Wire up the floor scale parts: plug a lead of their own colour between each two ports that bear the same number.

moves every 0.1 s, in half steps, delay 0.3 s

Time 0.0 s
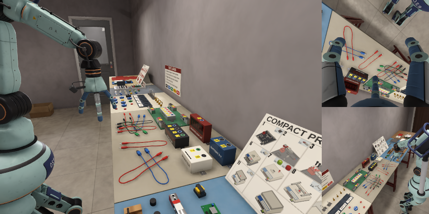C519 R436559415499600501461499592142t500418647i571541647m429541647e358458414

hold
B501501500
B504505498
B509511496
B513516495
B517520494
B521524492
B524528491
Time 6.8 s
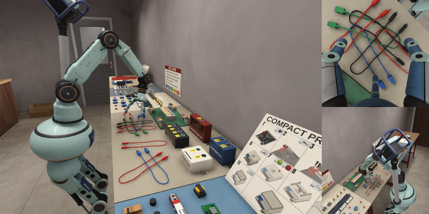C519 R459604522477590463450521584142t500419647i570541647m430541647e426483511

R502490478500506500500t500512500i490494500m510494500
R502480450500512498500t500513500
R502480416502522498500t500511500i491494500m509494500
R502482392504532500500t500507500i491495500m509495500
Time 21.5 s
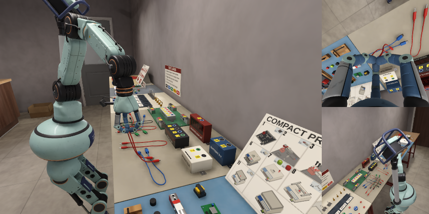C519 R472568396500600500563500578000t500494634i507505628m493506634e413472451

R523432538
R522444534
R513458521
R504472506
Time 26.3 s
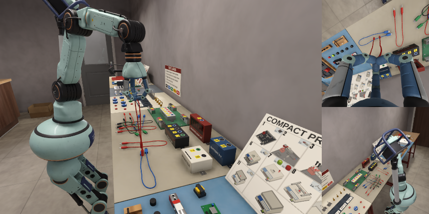C519 R478544408500600500563500578000t500494634i507505628m493506634e409468459

hold
hold
hold
hold
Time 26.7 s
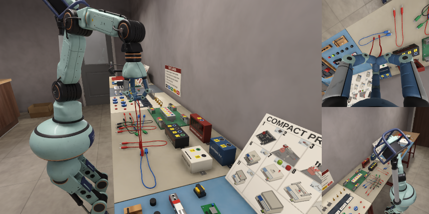C519 R478544408500600500563500578000t500494634i507505628m493506634e409468459

hold
hold
hold
hold
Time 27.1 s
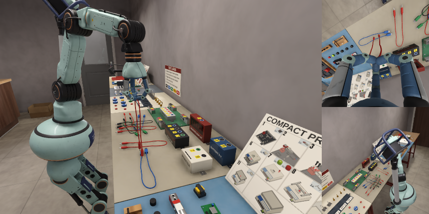C519 R478544408500600500563500578000t500494634i507505628m493506634e409468459

hold
hold
hold
R489500509500518500500
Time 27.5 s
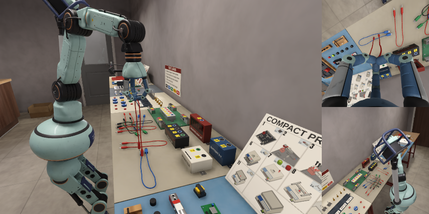C519 R478544408500600500563500578000t500494634i507505628m493506634e409468459

R478502520500536500500
R472504528500546500500
R468506530500552500500
R464508531500558498500
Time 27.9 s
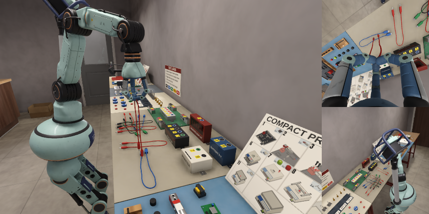C519 R476545410500600500572500569000t500494634i507505628m493506634e407466461

R461512535500562498500
R461518537500564500500
R461522535500564500500
R463524533502562500500
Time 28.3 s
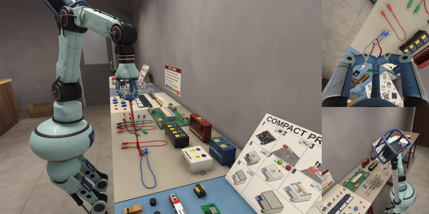C519 R468547417501600500595499532000t500494634i507505628m493506634e400463467

R466524532502556500500
R472522526500548500500
R478522520500538500500
R487530513500522500500
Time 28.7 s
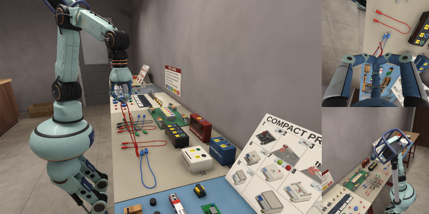C519 R460552424500600500599500486000t500494634i507505628m493506634e393460472

R496536502
R503536484
R508532469
R514526451
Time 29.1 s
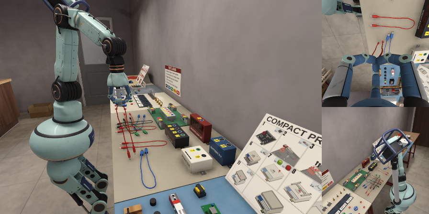C519 R457559427500600499595500468000t500494634i507505628m493506634e392460473

R517522433t500513490
R522522419500500500500
R523528411
R523536409
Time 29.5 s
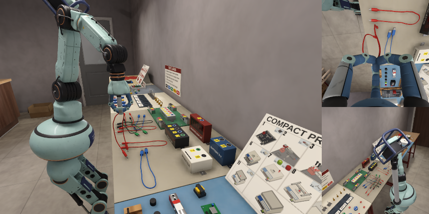C519 R459565417500600500595500468000t500495634i507505628m493506634e400463466

R523544411
R522554419
R522560423
R517566431i493495495
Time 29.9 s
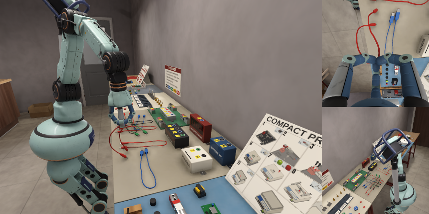C519 R465572397500600501595500468000t500495634i508505629m493506634e410470452

R514570439
R514572449
R513576455
R511578463t500513489
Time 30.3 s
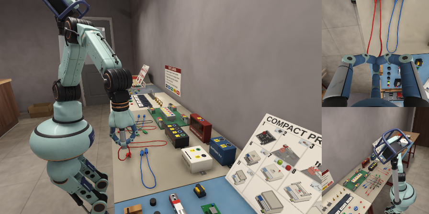C519 R469587382500600500595500468000t500495634i507505629m493506634e419481438

R506576468i493495494
R504570476m518487484
R503564484
R503556490
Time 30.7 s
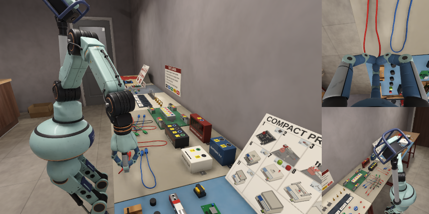C519 R471604373500600500595500468000t500495634i507505629m493506634e425493428

R500548494
R500534496
R500522498
R500512500
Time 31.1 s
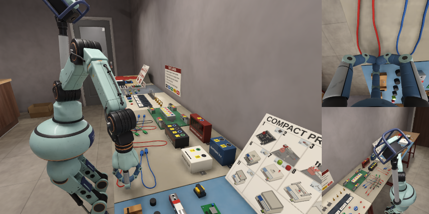C519 R472617370500600500595500467000t500495634i507505629m493506634e428501424

hold
hold
hold
Rt500510491i496497496m515489487
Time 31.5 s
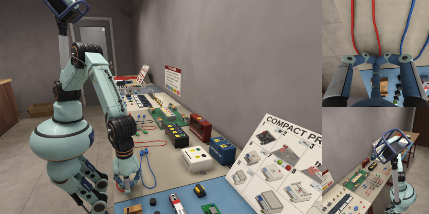C519 R472620370500600500595500468000t500495634i507505629m493506634e429503423

Rt500495497i506502501m501498495
Rt500479501i517509505m484507500
Rt500475501i521512506m478512501
Rt500477502m478512503
Rt500489500m488506501
hold
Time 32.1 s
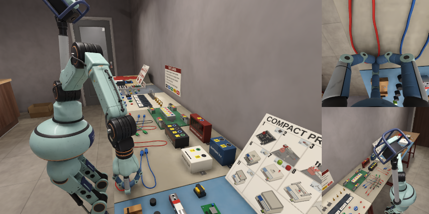C519 R472620370500600500595500468019t500482634i517510632m487508633e429503423

hold
hold
hold
hold
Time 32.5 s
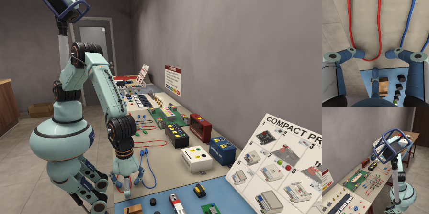C519 R472620370500600500595500468051t500466635i529517634m470517635e429503423

R500498500
hold
R500498500
R500496500
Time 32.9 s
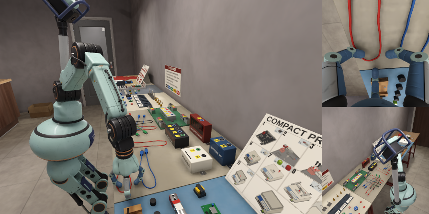C519 R472620370500600500595500468052t500466635i529517634m470517635e429503423

hold
R500494500
R500490500
R500486500
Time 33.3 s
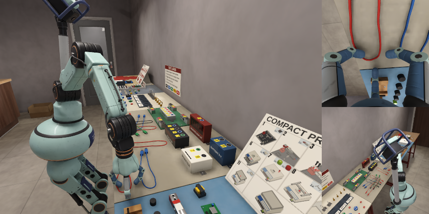C519 R472619370500600500595500468052t500466635i529517634m470517635e429502423

R500480500
R500466500
R500448500
R500432500
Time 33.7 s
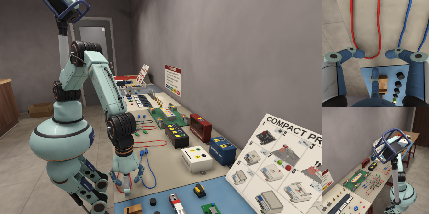C519 R472617370500600500595500468052t500466635i529517634m470517635e428501424

R500418498
R500420500
R500438500
R500462500
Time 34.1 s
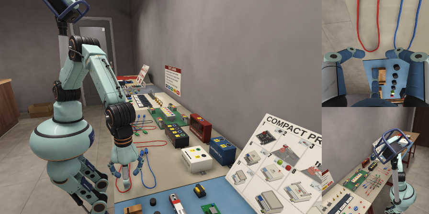C519 R472604370501600500595499468052t500466635i529517634m470517635e425493428

hold
hold
hold
hold
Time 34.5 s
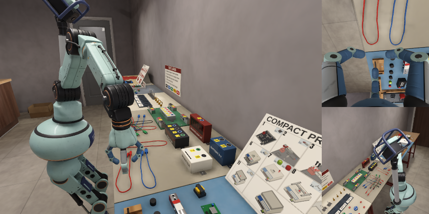C519 R472592370501600500595499468052t500466635i529517634m470517635e422490430

Rt500498502i502501502m499501502
Rt500489508i511506509m490506509
Rt500473513i526515513m475515513
Rt500459509i535520509m465520509
Rt500466504i530517503m470517503
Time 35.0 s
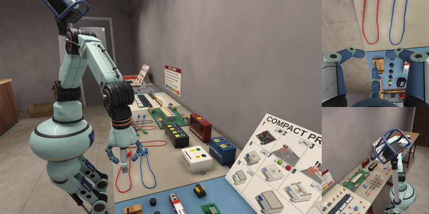C519 R472592370500600500595500468059t500463638i532519638m467519638e422490430

Rt500479499
Ri507504499
Rt500498499m499501499
hold
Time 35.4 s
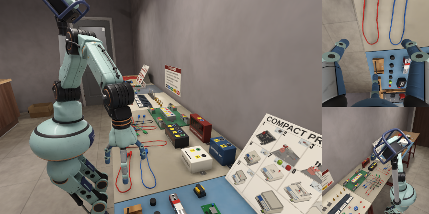C519 R472592370500600500595500468142t500420648i569540647m430540647e422490430

R503490508498502500500t500513500i490494500m510495500
R506476523496508500500i489494500m510494500
R509472543490516501500t500511499i491495499m509495499
R512478559484530501500t500506499i491495499m508495499
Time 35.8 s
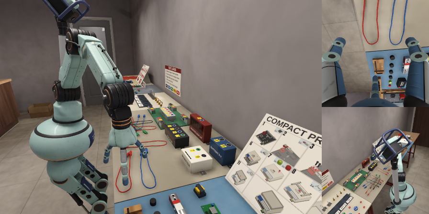C519 R472592370500600499594499467141t500422647i568539647m432539647e422489431

R515486565482538501500t500505500i490495500m509495500
R515492563482540499500t500505500i490494500m510494500
R516498561482538495500t500505500i490494500m511494500
R514502561484538493500t500507500i490494500m510494500
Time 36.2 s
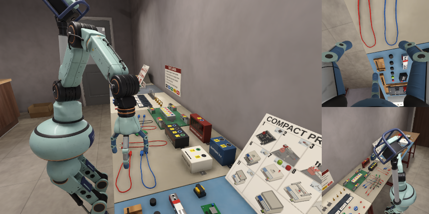C519 R474587382499599489586495449112t500435647i555532647m445532647e421481442

R514504559485538489500t500508500i490494500m510494500
R514506557485536485500t500509500i490494500m510494500
R512508557487534483500t500508500i490494500m510494500
R512512557491534483500t500508500i490494500m510494500
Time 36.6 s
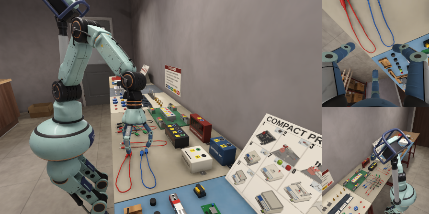C519 R477587395499597476567483427088t500443647i543525647m457525647e421476452

R512516559493534481500t500510500i489494500m511494500
R512520559495532480500t500512500i489494500m511494500
R514530561497530480500t500512500i490494500m510494500
R515548563501530480500t500512500i495497500m505497500
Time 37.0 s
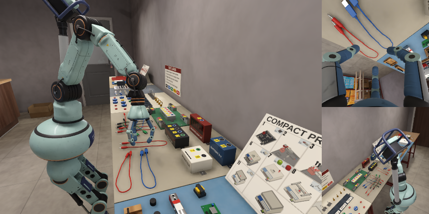C519 R480590407504595467543469415062t500454647i531518647m469518647e420474460

R512556551503522486500t500513500i496498500m504498500
R508550529504510498500t500504499i495497498m505497498
R503536510t500514494i480488490m520488490
R502516502t500505499i495497498m505497498
